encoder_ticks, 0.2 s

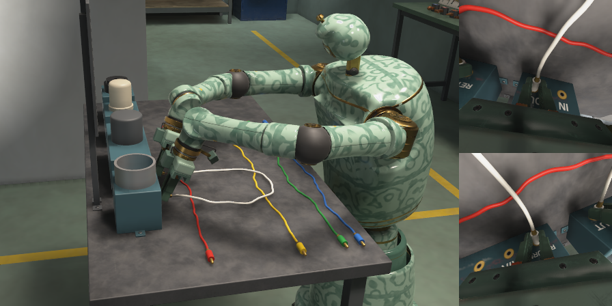R joints 108 1 -85 54 -127 83 -147, 714 37 47, 40 22 -89, 0 97 24, 14. L joints 117 28 -102 75 -119 81 -154, 714 175 47, 41 -3 -91, 0 100 -4, 14. Torso joints 182. Base. Camera 872 1457 754, -23 -88 -41, -97 23 3
3271,2062,1085,2662,598,2994,378,14,3385,2372,892,2900,695,2970,298,14,182,0,0,2048

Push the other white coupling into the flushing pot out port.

3271,2054,1086,2642,603,2992,367,38,3383,2368,893,2890,700,2968,285,38,182,0,0,2048
